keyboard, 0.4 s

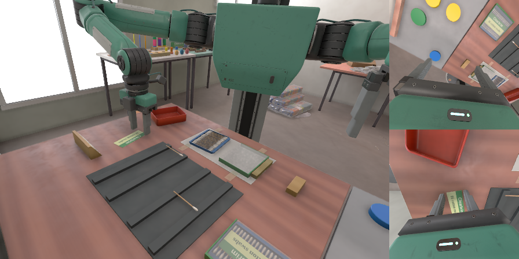R -157 332 587, 0 100 0, 84 0 -54, 48. L 309 138 257, 0 100 0, -94 0 35, 110. Camera 351, 3 49 87, 100 -6 0

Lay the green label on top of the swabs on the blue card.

R> f9
